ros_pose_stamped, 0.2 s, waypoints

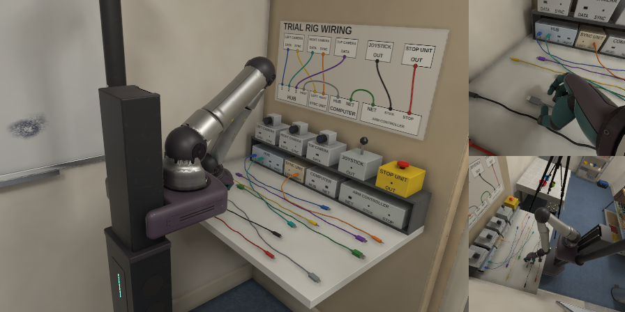R 361 258 28, 1 52 -86, 100 -2 0, 16, tips 18 25 106, 17 68 108, 7 43 74, -10 40 66, -21 39 60. Base. Camera -447 -806 683, 60 71 -36, 77 -64 4
pose: {position: {x: 0.3608, y: 0.2579, z: 0.0280}, orientation: {x: -0.687, y: -0.676, z: -0.191, w: 0.188}}
gripper: {position: 0.0157}
thumb: {thumb_x: 0.0175, thumb_y: 0.0252, thumb_z: 0.1063}
index: {index_x: 0.0173, index_y: 0.0683, index_z: 0.1079}
middle: {middle_x: 0.0065, middle_y: 0.0434, middle_z: 0.0742}
ring: {ring_x: -0.0098, ring_y: 0.0399, ring_z: 0.0663}
little: {little_x: -0.0210, little_y: 0.0387, little_z: 0.0600}
base: {forward: 0.0000, left: 0.0000, turn_left: 0.000}

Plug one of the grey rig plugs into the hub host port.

pose: {position: {x: 0.3645, y: 0.2827, z: -0.0031}, orientation: {x: -0.694, y: -0.668, z: -0.192, w: 0.186}}
thumb: {thumb_x: 0.0175, thumb_y: 0.0250, thumb_z: 0.1063}
index: {index_x: 0.0173, index_y: 0.0681, index_z: 0.1071}
middle: {middle_x: 0.0066, middle_y: 0.0434, middle_z: 0.0743}
ring: {ring_x: -0.0098, ring_y: 0.0400, ring_z: 0.0655}
little: {little_x: -0.0207, little_y: 0.0387, little_z: 0.0600}
base: {forward: 0.0001, left: 0.0001, turn_left: 0.000}
